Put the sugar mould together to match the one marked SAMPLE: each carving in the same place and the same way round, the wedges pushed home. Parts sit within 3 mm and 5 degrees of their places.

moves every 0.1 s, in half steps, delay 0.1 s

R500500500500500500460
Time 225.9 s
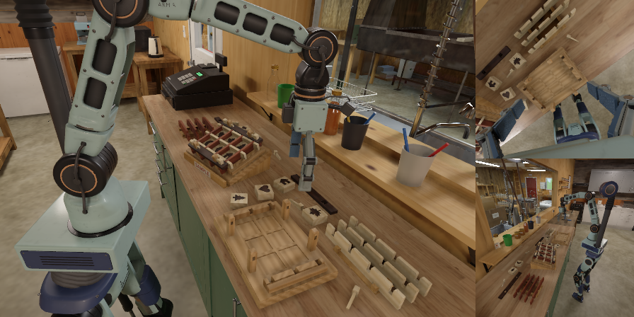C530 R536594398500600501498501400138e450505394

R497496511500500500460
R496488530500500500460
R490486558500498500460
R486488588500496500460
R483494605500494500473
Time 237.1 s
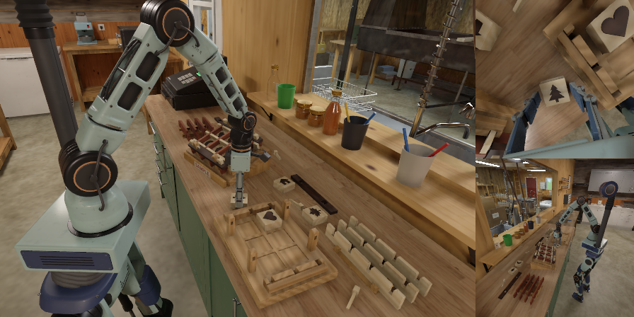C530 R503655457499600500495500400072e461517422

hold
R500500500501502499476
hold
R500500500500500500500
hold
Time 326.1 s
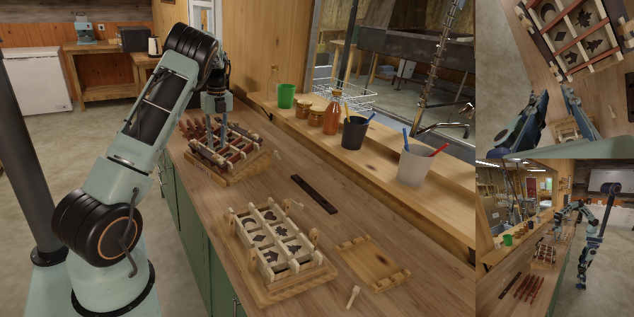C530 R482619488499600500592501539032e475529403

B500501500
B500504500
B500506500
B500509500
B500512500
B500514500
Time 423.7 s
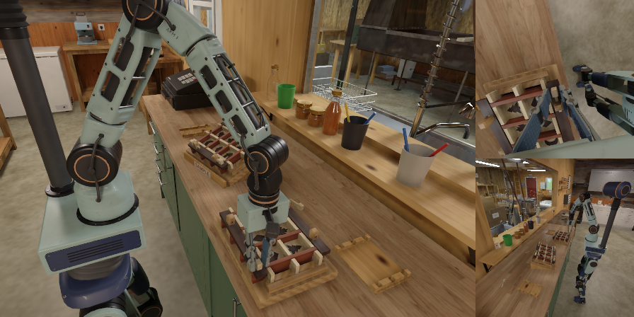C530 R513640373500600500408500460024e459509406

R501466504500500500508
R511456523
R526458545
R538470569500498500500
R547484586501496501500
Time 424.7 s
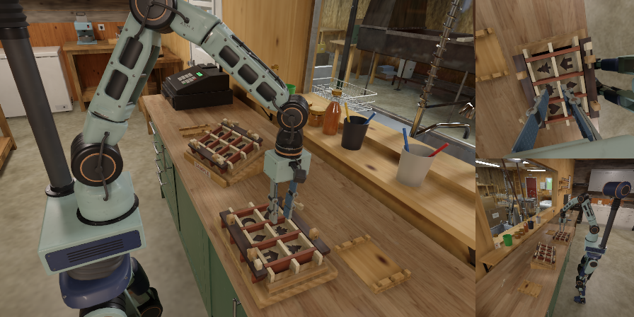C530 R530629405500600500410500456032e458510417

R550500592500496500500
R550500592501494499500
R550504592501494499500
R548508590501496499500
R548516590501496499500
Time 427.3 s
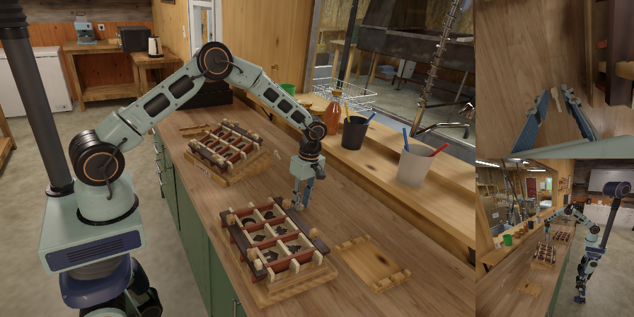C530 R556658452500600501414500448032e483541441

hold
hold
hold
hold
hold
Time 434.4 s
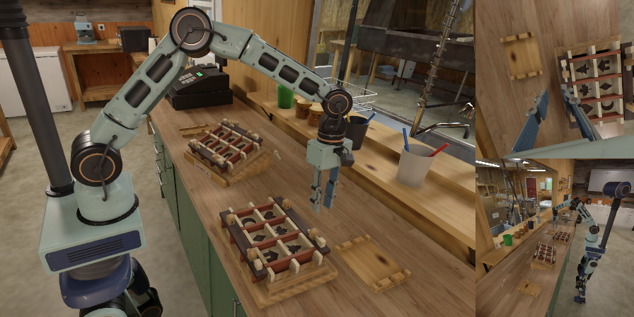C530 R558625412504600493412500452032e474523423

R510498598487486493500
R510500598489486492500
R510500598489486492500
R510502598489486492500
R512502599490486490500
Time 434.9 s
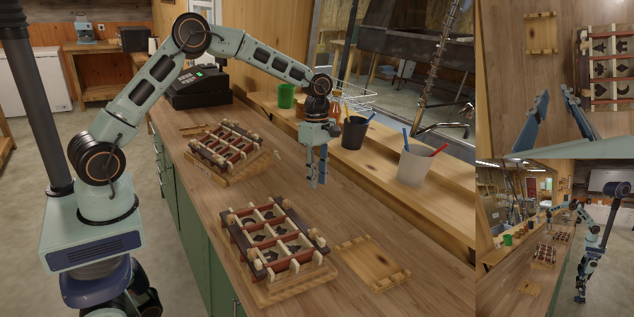C530 R561624439512598483419500441032e470526438

R512502599491486492500
R510502598493488493500
R509506590493490493500
R509510582494492494500
R507512558497494497500
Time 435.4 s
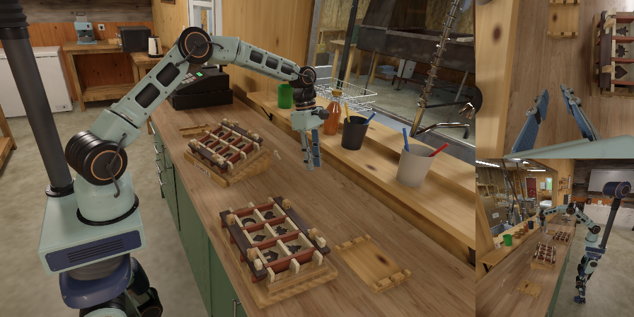C530 R564625465521595476426500433032e469535452

R506512534500496497500
R503508514
hold
hold
hold
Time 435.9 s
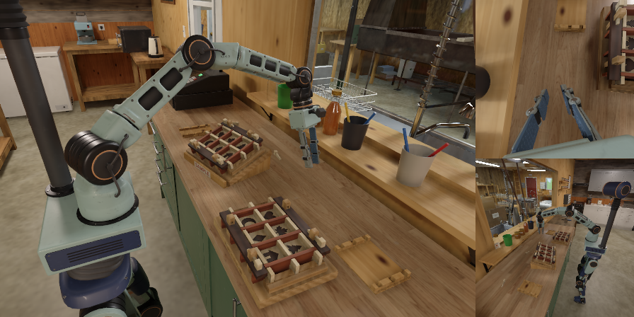C530 R565627472523594476428500431032e470540456

hold
B500501500
B500503500
B500505500
B500507500
B500509500
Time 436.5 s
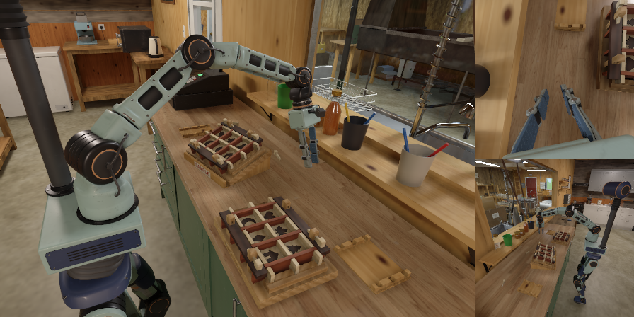C530 R564627473523594476428501431032e469540457

B500511500
B500512500
B500514500
B500516500
R499500501 B500518500
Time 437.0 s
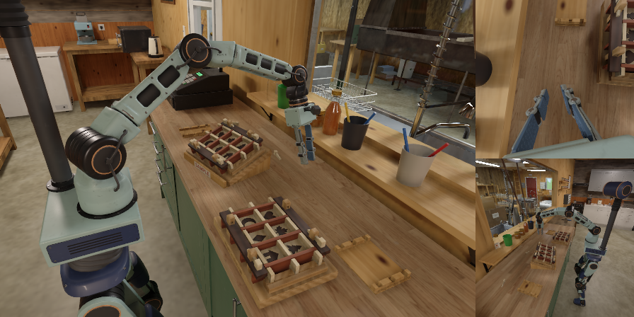C530 R562627480523594476428501431032e466540464

B500520500
B500522499
B500524499
B500525500
B500526500
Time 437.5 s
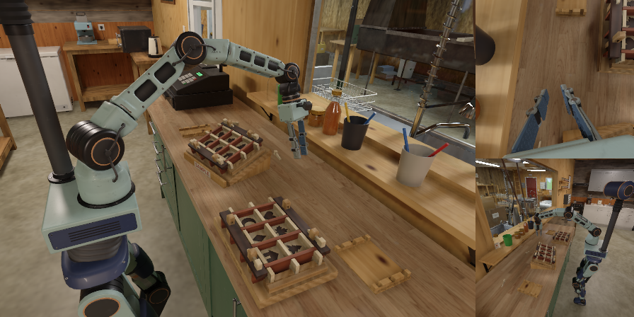C530 R557627489523594476427501431032e462540473

B500528500
B500530500
B500531500
B500532500
B500533500
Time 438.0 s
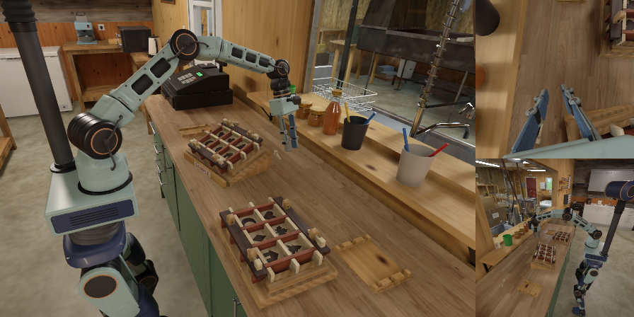C530 R551627504523594476427501431032e456540487

B500534499
B500535499
B500536500
B500537500
B500538500
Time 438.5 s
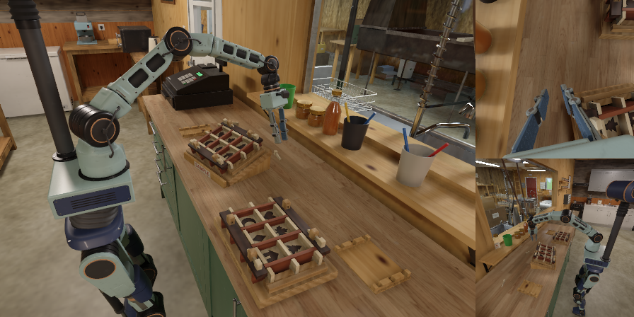C530 R543627521523594476427501431032e448540504

B500538500
B500538500
B500539499
B500540499
B500540500
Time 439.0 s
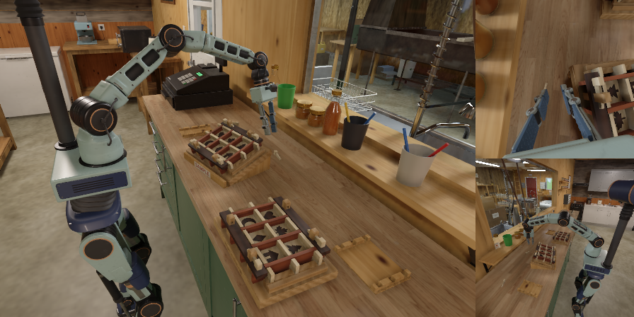C530 R534627540523594476427501431032e439540524

B500540500
B500540500
B500540500
B500540500
B500540499
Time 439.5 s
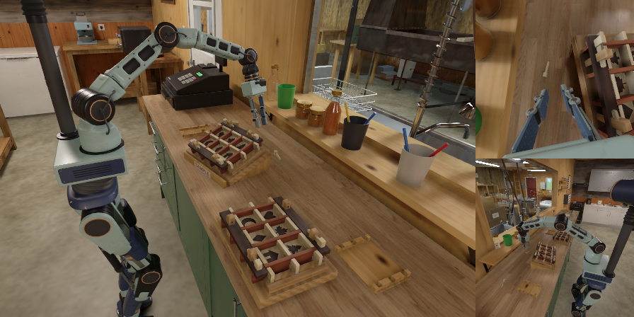C530 R525627560523594476427501431032e430540544

B500539499
B500539500
B500538500
B500538500
B500537500
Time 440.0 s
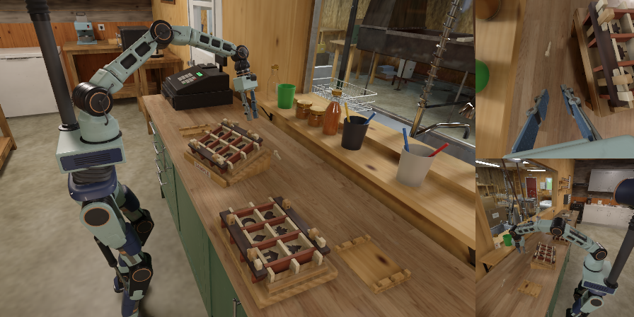C530 R517627580523594476427501431032e422540564

B500537500
B500536499
B500534499
B500532500
B500532500
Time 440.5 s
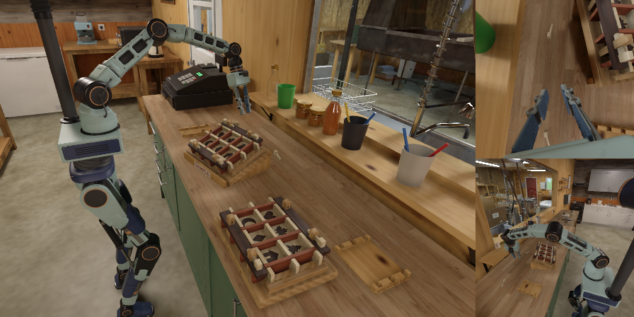C530 R509627598523594476427501432032e414540582

B500531500
B500530500
B500528500
B500526500
B500525500
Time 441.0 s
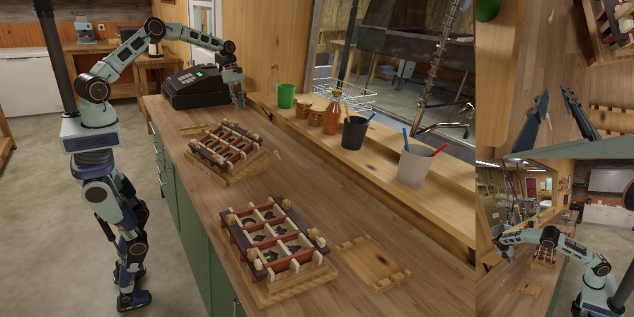C530 R501627614523594476427501432032e406540600

B500524500
B500522499
B500520499
B500518500
B500517500
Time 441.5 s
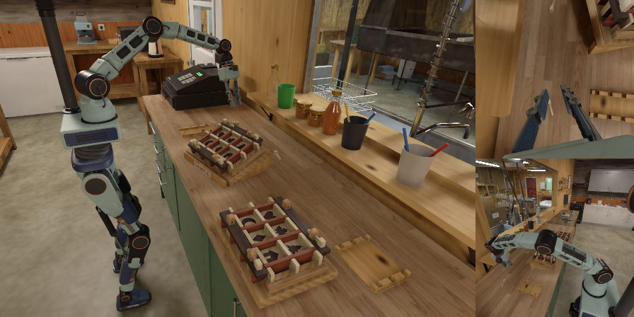C530 R497627624523594476427501432032e402540609

B500515500
B500513500
B500510500
B500509500
B500507500
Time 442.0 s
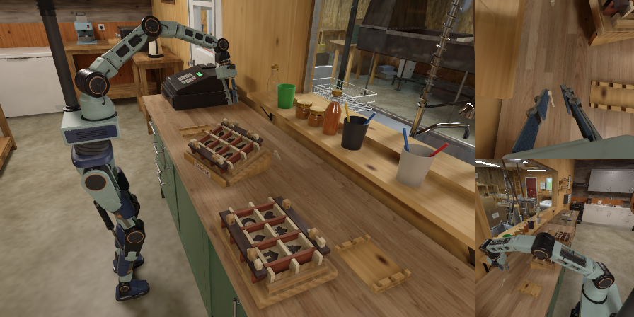C530 R494627632523594476427501432032e398540617

B500505500
hold
B500501500
hold
hold
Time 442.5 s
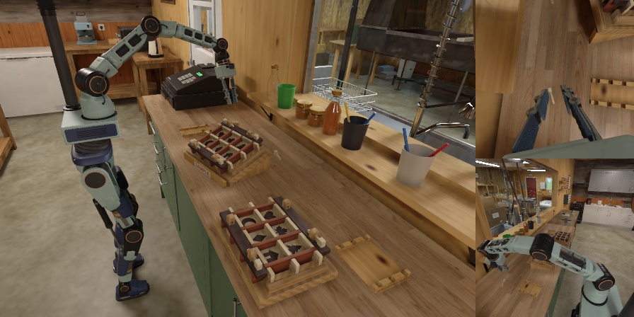C530 R493627634523594476427501432032e398540618

hold
R501500501
R514498508
R525504514
R528538514
R521572513
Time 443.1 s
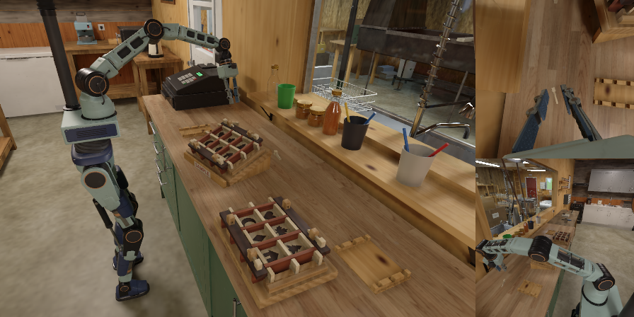C530 R497628636523594476427500432032e400544618

R513582507
R506576503
R501554501
R500534500
R500516500
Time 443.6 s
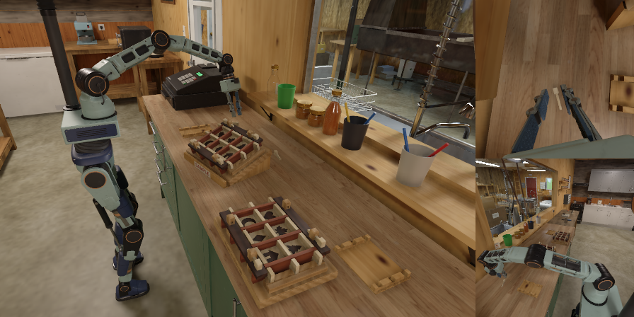C530 R499647637523594476427500432032e406555621

hold
hold
hold
hold
R500510500
R500524500
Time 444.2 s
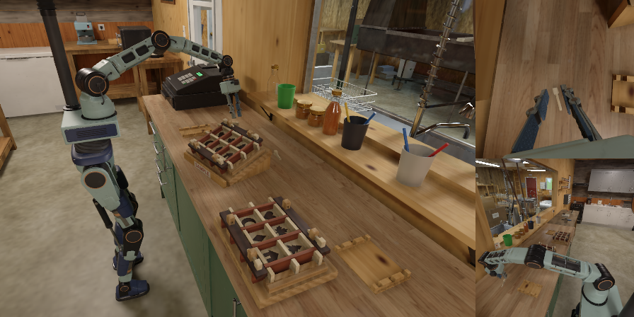C530 R499648637523594476427501432032e406556621

R500538500
R500542500
R500534500
R500522500
hold
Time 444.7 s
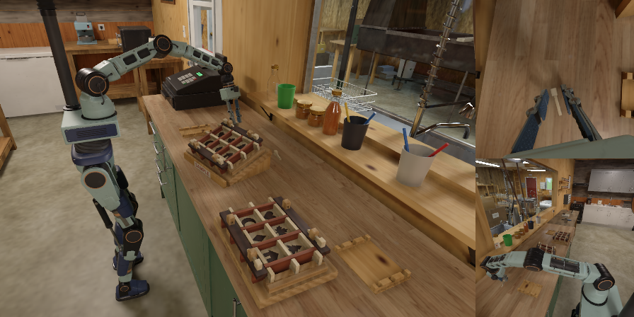C530 R499658637523594476427500432032e407560622

R499502501
R499500501500500500474
R500500500
hold
hold
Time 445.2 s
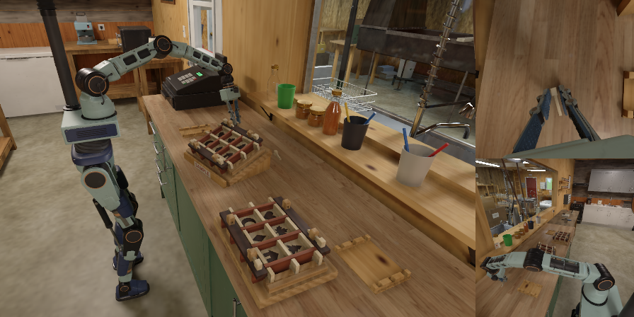C530 R499658637523594476427501432016e407561622

hold
hold
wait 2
R500482500500494500500
R500460500500488500500
R499428499500474500500
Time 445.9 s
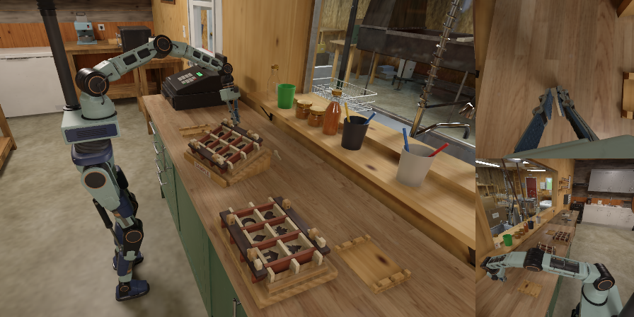C530 R499657637523594476428500430013e407559622

R500408494500460500500
R499398487500452500500
R499402482499446501500
R499408479499442501500
R497416472500440500500
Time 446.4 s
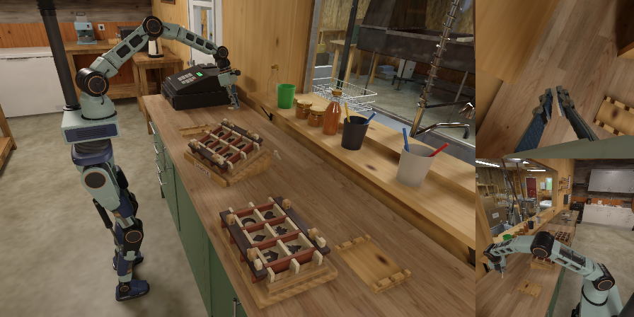C530 R499633635531594487460501408013e400537613

R494420463500436500500
R493426456499436501500
R493438448500436503500
R491450441500436503500
R490462431501436501500
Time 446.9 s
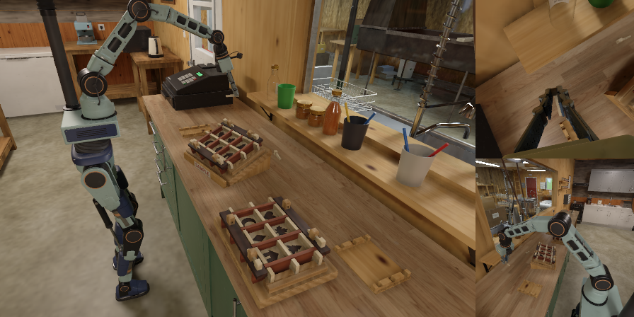C530 R497612624534594507519500402013e395519591

R488472426500434500500
R488484424499434501500
R488494421499434501500
R488498421501434501500
R488500418501434501500
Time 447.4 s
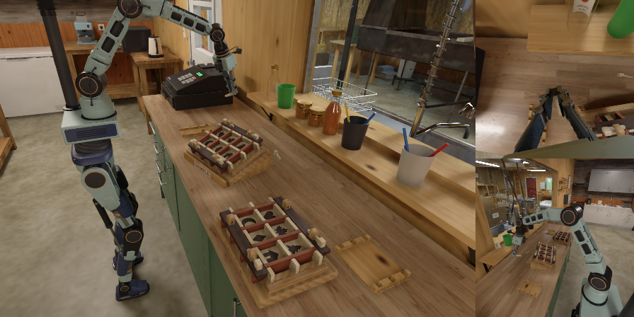C530 R494605604524594525572500431013e395514570

R487502417500436500500
R487502417500436500500
R486502412499436501500
R487502408499438501500
R486502407500440500500
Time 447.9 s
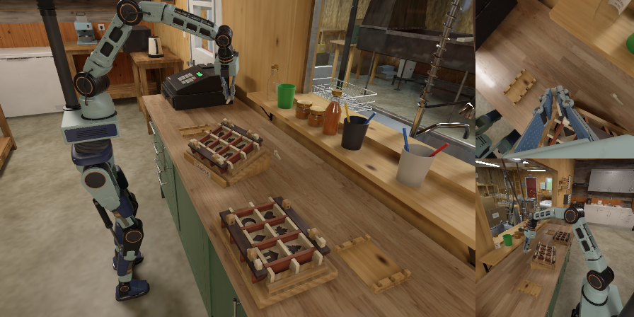C530 R490605581505594534599500485013e401519554

R484504402500444500500
R484508408500452500500
R487510419500462500500
R491512443497474500500
R494512466497484500500
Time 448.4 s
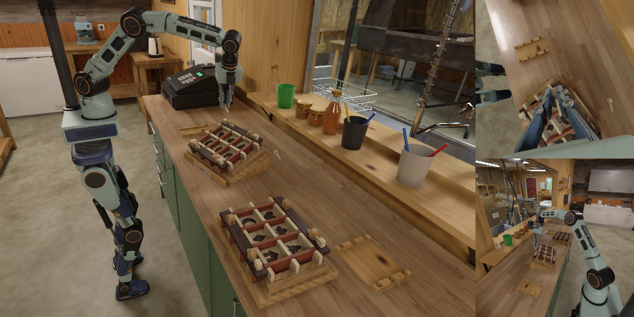C530 R486606555489594533594499533013e407528542

R499508487
hold
hold
R500500500
hold
B500498500
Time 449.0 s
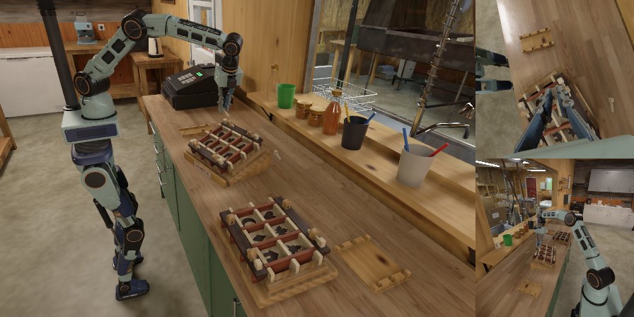C530 R485608551487594531592499539013e408530540

B500496500
B500493500
B500490500
B500487500
B500484500
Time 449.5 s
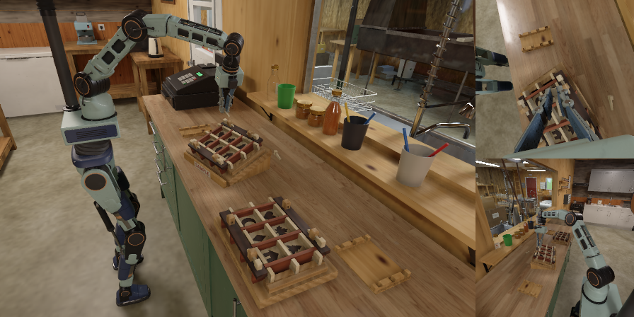C530 R486608548487594531592499539013e409530538

B500481500
B500479500
B500476500
B500474500
B500472500
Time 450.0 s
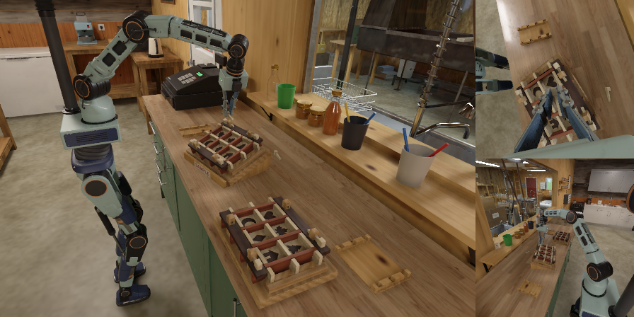C530 R491608538487594531592499539013e414530528

B500470500
B500468500
B500467500
B500466501
B500464501
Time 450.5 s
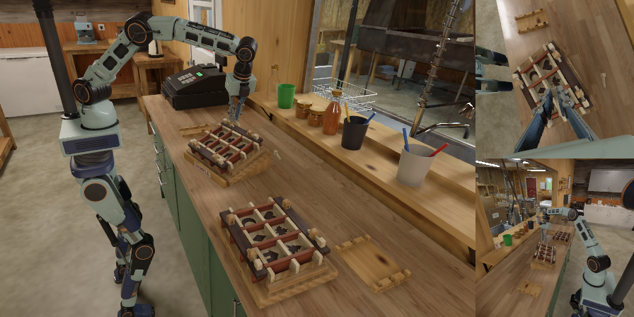C530 R498608521487594531592499539013e422530509

B500463500
B500462500
B500461500
B500461500
B500461500
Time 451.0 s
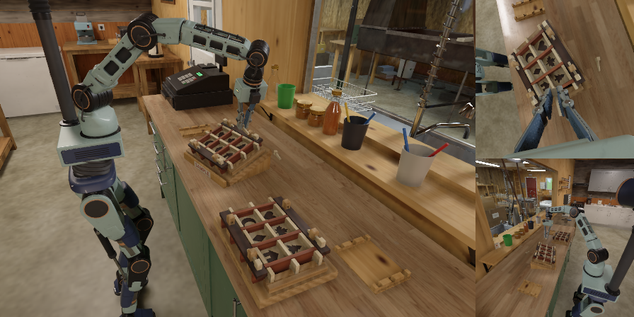C530 R506608504487594531592499540013e429530494

B500461500
B500461500
B500462500
B500463500
B500464500
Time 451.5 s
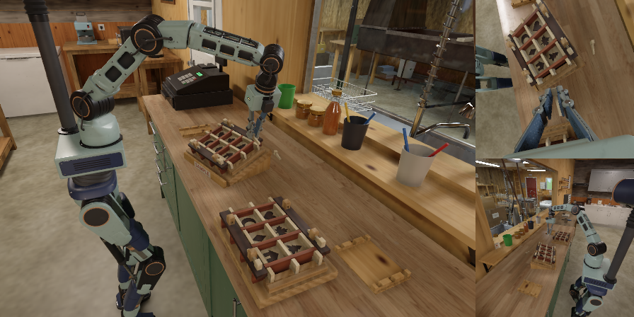C530 R515608484487594531592499540013e438530474

B500465500
B500466500
B500468500
B500470501
B500472501
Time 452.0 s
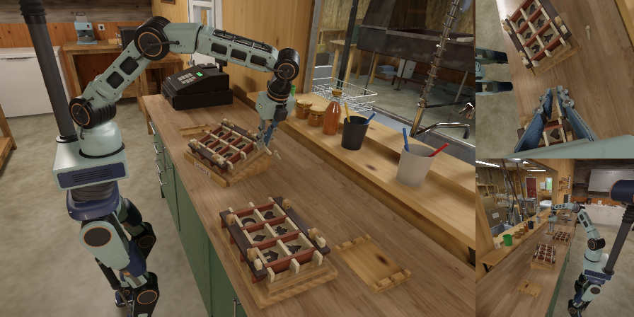C530 R522608467487594531592499540013e445530457

B500474500
B500476500
B500478500
B500481500
B500485500
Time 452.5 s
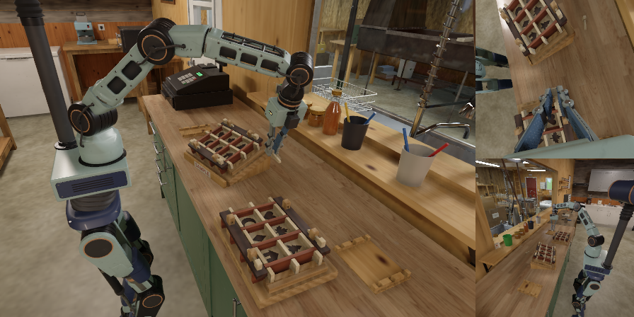C530 R528608454487594531592499540013e451530444

B500487500
B500490500
B500492500
hold
B500498500
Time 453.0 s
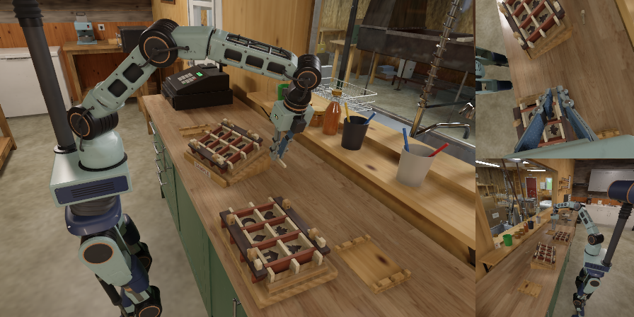C530 R531608448487594531592499540013e454530438

hold
hold
R500502500
R499518499
R500538497
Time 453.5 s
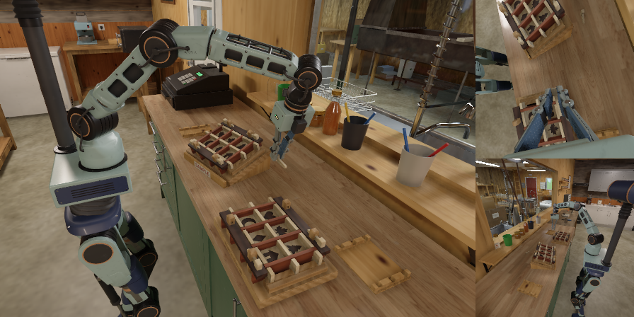C530 R531608448487594531592499540013e454530437

R501566496
R500588497
R500594500
R500584500
R500562500
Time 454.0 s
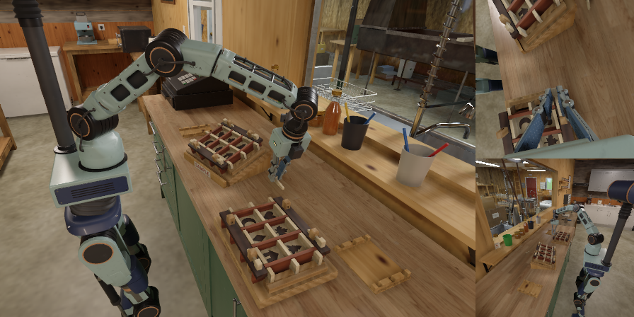C530 R531629447486594532592500540013e457535435

R501540499
R499518499
hold
R500498500
hold
